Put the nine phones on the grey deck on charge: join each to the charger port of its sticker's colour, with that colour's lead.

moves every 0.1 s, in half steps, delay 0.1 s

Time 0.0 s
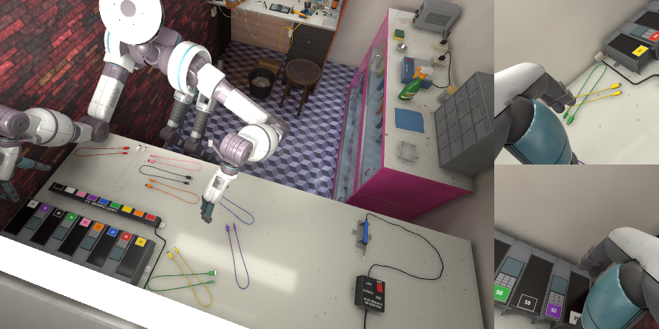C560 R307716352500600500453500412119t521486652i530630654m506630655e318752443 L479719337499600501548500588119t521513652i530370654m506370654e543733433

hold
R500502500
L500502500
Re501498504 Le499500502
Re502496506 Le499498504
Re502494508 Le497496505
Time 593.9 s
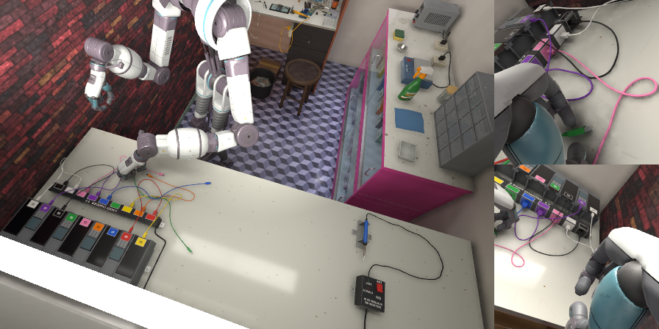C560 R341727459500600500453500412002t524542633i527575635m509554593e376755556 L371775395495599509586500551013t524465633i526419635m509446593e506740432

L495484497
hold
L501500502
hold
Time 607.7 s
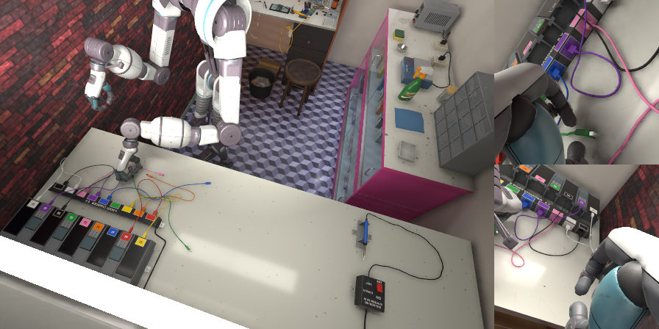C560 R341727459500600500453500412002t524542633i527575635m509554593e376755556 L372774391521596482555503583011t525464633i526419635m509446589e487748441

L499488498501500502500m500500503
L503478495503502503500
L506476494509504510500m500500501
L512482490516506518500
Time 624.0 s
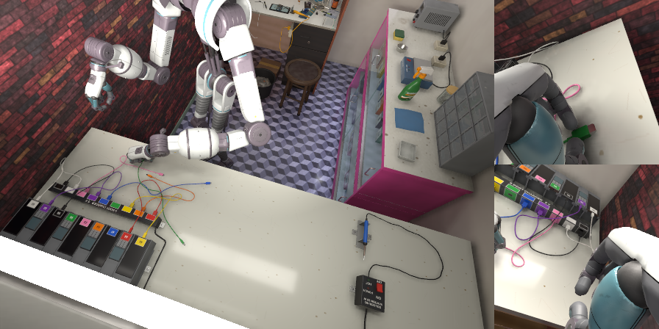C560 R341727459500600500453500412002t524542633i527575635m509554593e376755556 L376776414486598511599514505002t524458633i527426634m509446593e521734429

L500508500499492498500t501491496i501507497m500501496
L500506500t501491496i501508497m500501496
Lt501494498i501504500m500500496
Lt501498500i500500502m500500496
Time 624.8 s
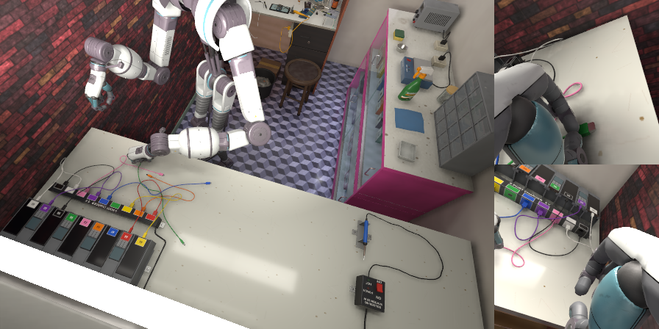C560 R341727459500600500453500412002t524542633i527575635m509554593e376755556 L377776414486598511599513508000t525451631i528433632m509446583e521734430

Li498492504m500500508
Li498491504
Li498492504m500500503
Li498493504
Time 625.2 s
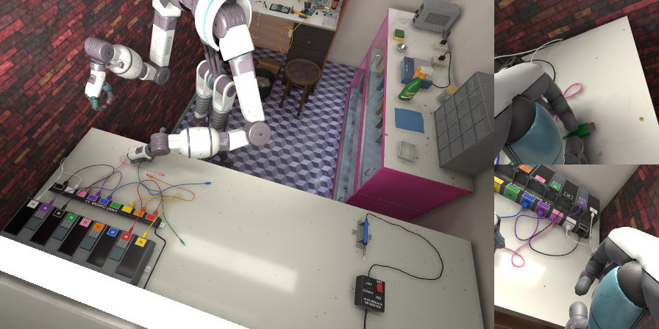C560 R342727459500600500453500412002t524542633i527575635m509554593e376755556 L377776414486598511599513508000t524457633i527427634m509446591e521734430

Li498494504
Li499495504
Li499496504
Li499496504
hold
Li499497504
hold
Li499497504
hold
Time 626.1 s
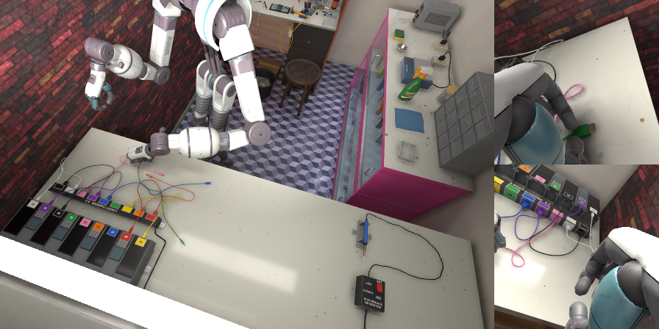C560 R341727460500600500453500412002t524542633i527575635m509554593e376755556 L376776414485598511599514508001t524457633i527426636m509446592e521734430

hold
hold
hold
Li499497503
hold
hold
hold
hold
hold
Li499498503
hold
hold
hold
hold
hold
hold
hold
hold
hold
hold
Li499497502
hold
hold
hold
hold
hold
Li499498503
hold
hold
hold
Li499498502
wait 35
L498510499
L494510500501500496500
L491510499500500494500
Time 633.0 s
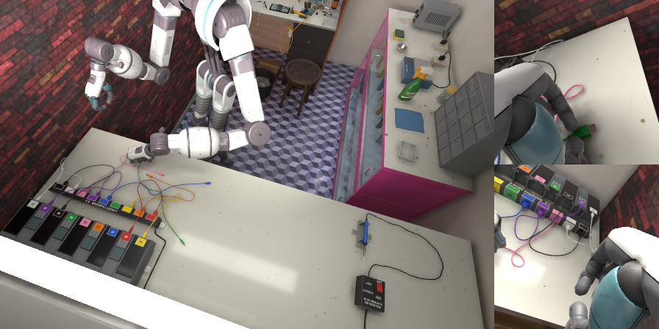C560 R342727460500600500453500412002t524542633i527575635m509554593e376755556 L376776414486598511599513508001t524457633i527427635m509446592e521734430

L489510499498500494500i499497503
hold
Li499496503
L500512500501500498500i499496503
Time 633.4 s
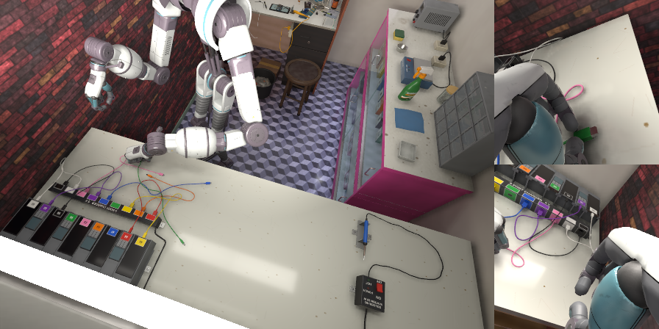C560 R341727459500600500453500412002t524542633i527575635m509554593e376755556 L375776414488599510599511508000t524458633i527427635m509446592e518735429

Li499496503
Li499495503
hold
L498510501500500492500t501500500i499495504
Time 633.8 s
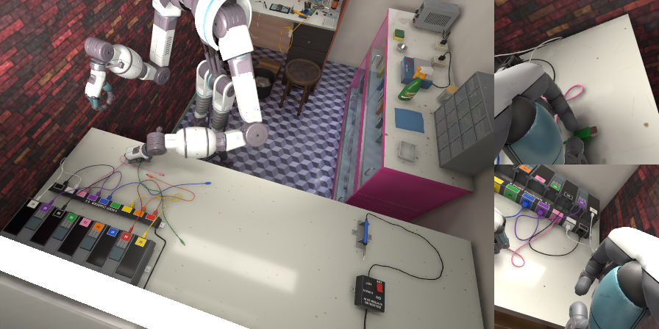C560 R341727460500600500453500412002t524542633i527575635m509554593e376755556 L375776414489599511599511508001t524458633i527426635m509446592e518735429

L498510501500500485500
L495502497500500485500i500502499
L498502499498500488500
L498502501500500492500i500502498
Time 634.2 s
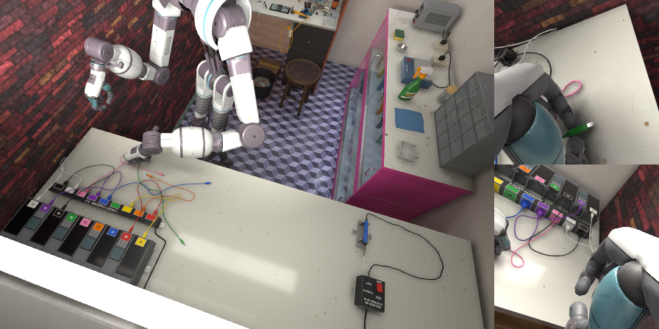C560 R341727459500600500453500412002t524542633i527575635m509554593e376755555 L374777413497599511600502508002t525458633i526424637m509446592e514735428

Lt499500500i500502499
hold
hold
hold
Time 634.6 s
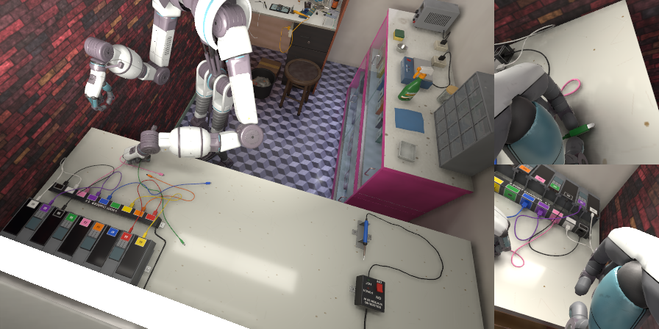C560 R341727459500600500453500412002t524542633i527575635m509554593e376755556 L374777413500599510600499508001t524457633i527426636m509446592e512734427

hold
hold
L500494500t500501500i500499500
L501486502t500502500i500498500
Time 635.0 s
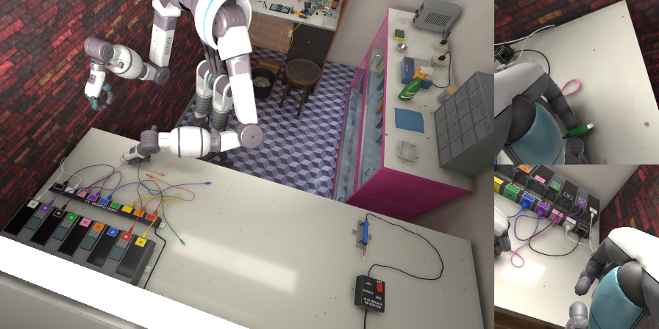C560 R341727459500600500453500412002t524542633i527575635m509554593e376755556 L374777414500599510600499508001t524458633i527426636m509446592e512734427

L500476500
L501472498
L500472487
L500476481
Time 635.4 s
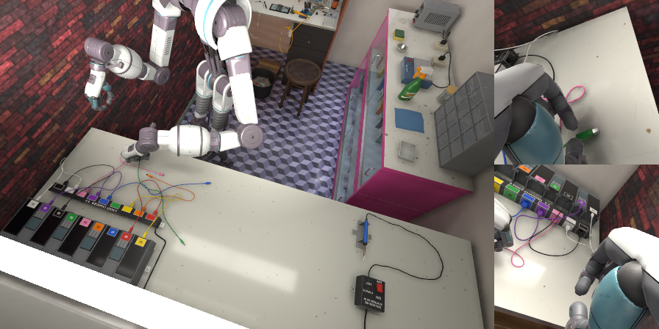C560 R341727459500600500453500412002t524542633i527575635m509554593e376755556 L374771413500599510600500508004t524459633i527424636m509446592e512733425

L500484485
hold
L500502500
hold
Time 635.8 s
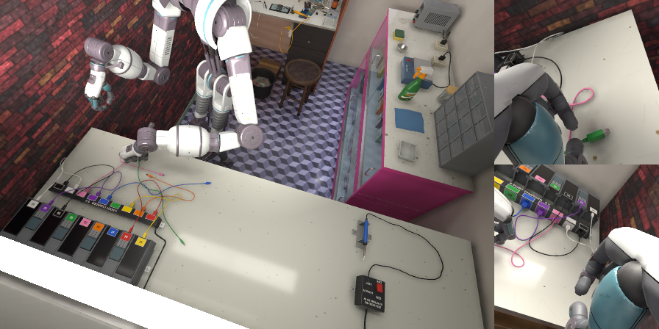C560 R341727459500600500453500412002t524542633i527575635m509554593e376755556 L374769411500599510600499508004t524459633i527424636m509446592e511731423

hold
hold
Rt501500501i499502501
Rt521510503i498519509m499501512
Rt546529497i500556510m498521546
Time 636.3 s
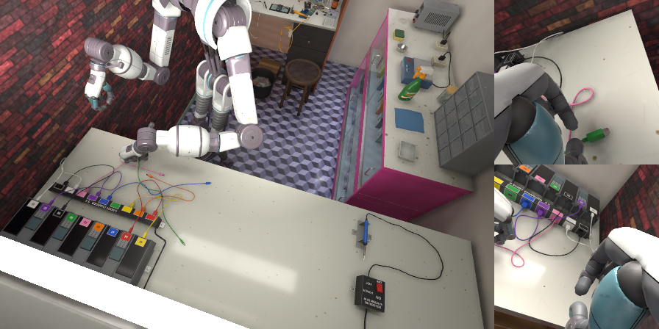C560 R341727459500600500453500412003t525542634i526576637m509554593e376755556 L374769411500599510600500508004t524459633i527424636m509446592e511732423

Rt555549482i505581495m496579560
Rt537561466i510572480m498620526
Rt503561458i510539480m500610484
Rt487540472i507513490
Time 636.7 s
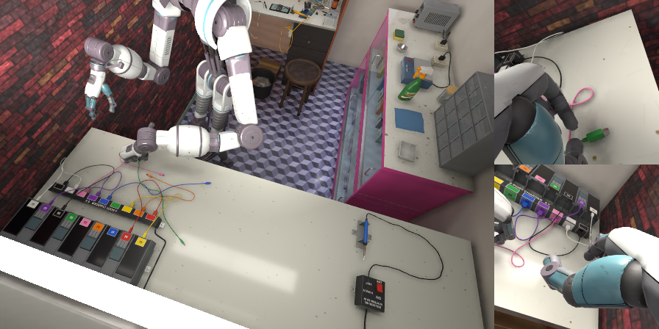C560 R341727459500600500453500412035t585588619i530657637m505630657e376755556 L374769411500599510600499508004t524459633i527424636m509446592e511732423

Rt489517487i503508493m501512490
Rt497497504i496487512m500482513
Rt497479514i489448531m499433525
Rt486462517i490409531m501387494
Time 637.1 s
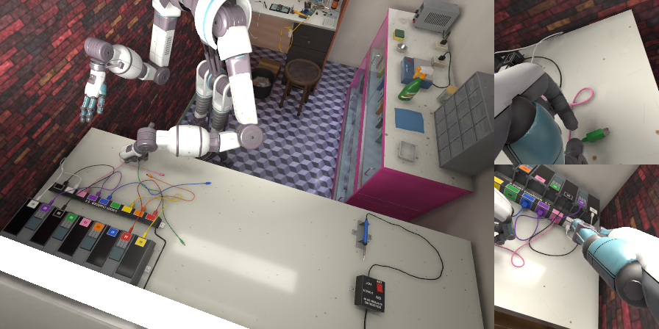C560 R341727459500600500453500412028t576626593i536671627m506679636e376755556 L374769411500599510600499508004t524459633i527424636m509446592e511732423

Rt471450508i495410513m502396455
Rt463450495i499445500m502443440
Rt471465492
Rt486483494m501499488
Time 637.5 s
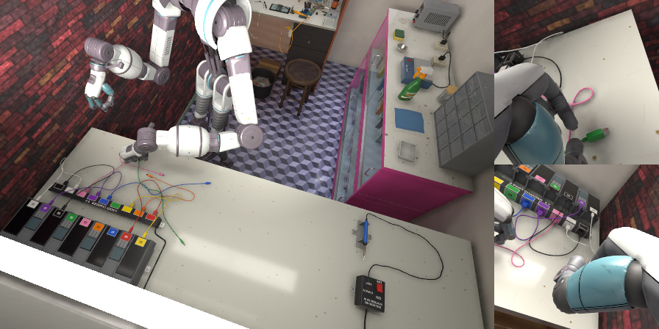C560 R341727459500600500453500412000t547574606i525570657m507557607e376755556 L374769411500599510600499508004t524459633i527424636m509446592e511732423

Rt491496496i501495499m501499497
R503504495501496502500t497499498i500495499 L501502502501500502500
R510512484499484504500t498499498i500496499e471494521 L499508504500498508500
R519522473500468508500t498499498i500496499m500500499e438484544 L497516509501496516500
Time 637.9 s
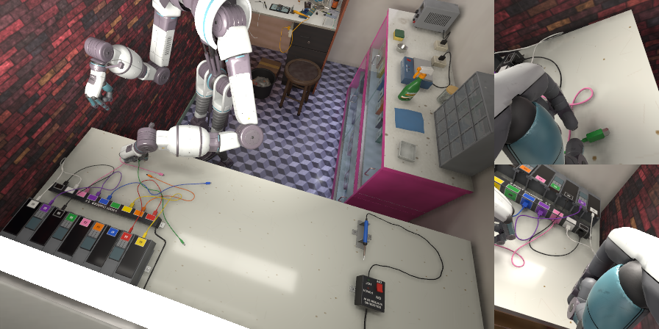C560 R342727459500600500454500411000t531555602i525564655m509554594e376755556 L374769411499599511600500508004t524459633i527424636m509446592e512732423

R524528468500452515500e416474559 L495518512500494519500
R523530466499442517500t499500499i500498499e430474551 L497516511499494517500
R522530470496438516500e453482539 L498522507
R520528471492436515500e466488531 L501524502
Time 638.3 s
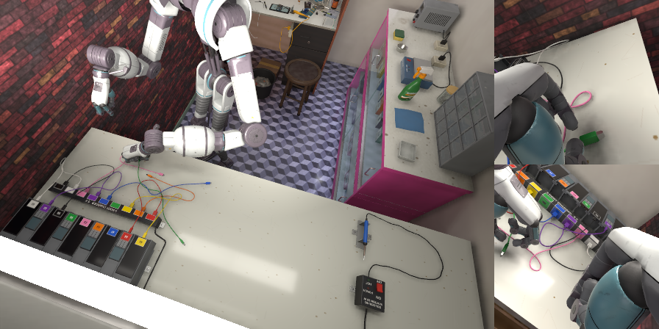C560 R346732452489599499485497401000t529554600i526560654m509554593e362751565 L373772413487599510599512512004t524459633i527424636m509446592e517735429

R519524473490436514500e467488529 L504514499
R518524476490436514500e468484526 L506504500
R516522478487436512500e470482524 L508498500
R514522479486436510500e470482520 L513500500
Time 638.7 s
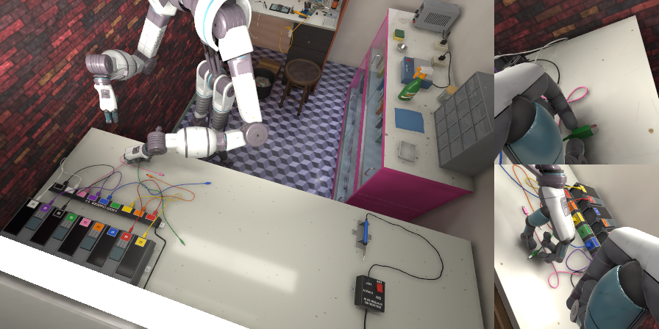C560 R350738445480597484537493407000t529554600i526559653m509554593e353747572 L374775413486598510598513512004t524459633i527424636m509446592e519735431

R513524481484436509500e471482513 L513506502500500500500
R513522479483434507500e471482507 L510502499
R512524478483434505500e474482497 L508506500
R508520477481436506500e475480487 L508506498
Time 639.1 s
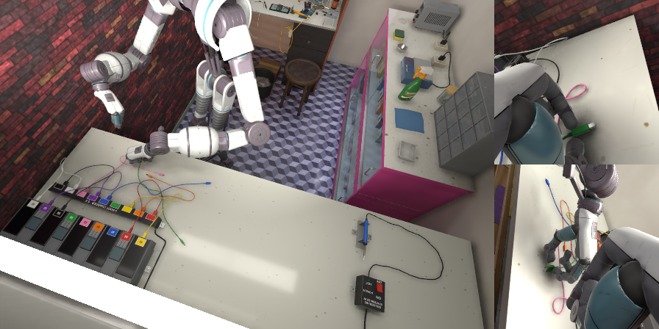C560 R353743441484593467572488431000t529554600i526559653m509554593e348744574 L376776413486598510598513512004t524459633i527424636m509446592e521735431

R495518478480438504500e474476477 L502504499
R494512502499498498500 L489504504 B500500500
hold
R492510502501500498500
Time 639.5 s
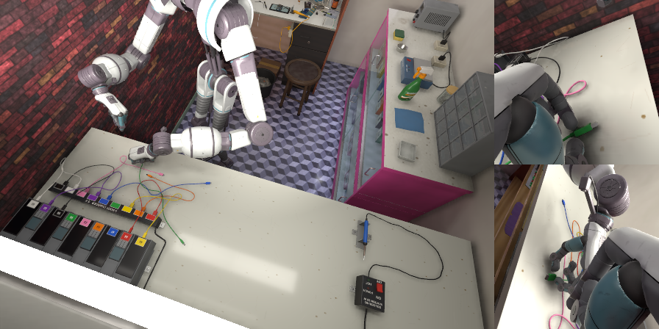C560 R356743438488591460582487445000t529554600i526559653m509554593e347743573 L378776413485598510598514512004t524459633i527424636m509446592e522735431

R491506505
hold
R492502502e508504498
Re519512492
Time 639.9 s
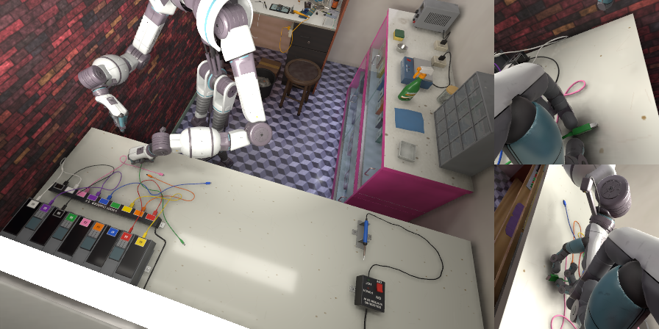C560 R356745438489591461582486445000t529554600i526559653m509554593e347743573 L378776413485598510598513512004t524459633i527424636m509446592e522735431

Re526516488
Re524516489
hold
hold
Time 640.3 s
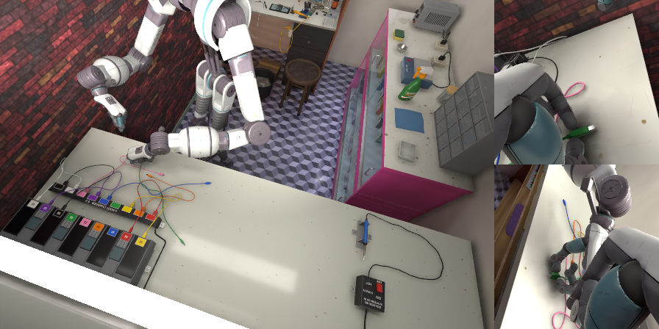C560 R355745439489591461582486445000t529554600i526559653m509554593e351746571 L376776413486598510598513512004t524459633i527424636m509446592e521735431

hold
hold
hold
hold
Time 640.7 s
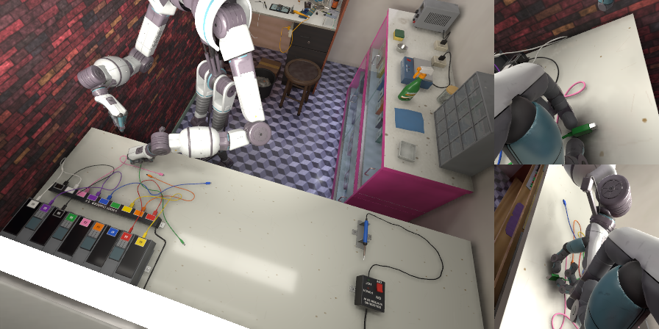C560 R355745439489591461582486444000t529554600i526559653m509554593e352746571 L377776413486598510598513512004t524459633i527424636m509446592e522735431

hold
hold
hold
Re507504496
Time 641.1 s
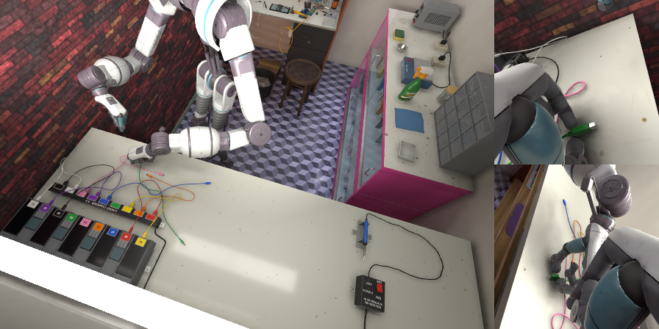C560 R355745439489591461582486444000t529554600i526559653m509554593e352746571 L377776413486598510598513512004t524459633i527424636m509446592e522735431

Re527516485
R502500499e545524476
Re554526471
Re555524468
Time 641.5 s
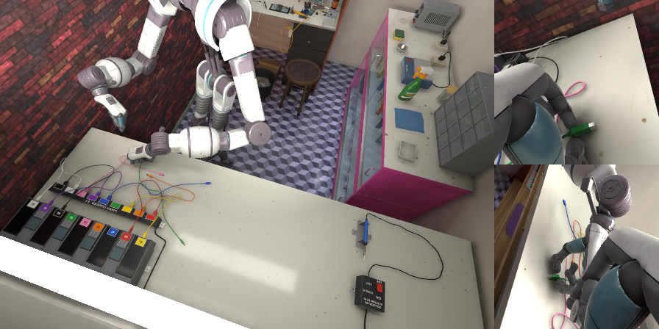C560 R355745439489591461582486445000t529554600i526559653m509554593e357749568 L377776413486598510598513512004t524459633i527424636m509446592e522735431

Re541516477
hold
hold
hold
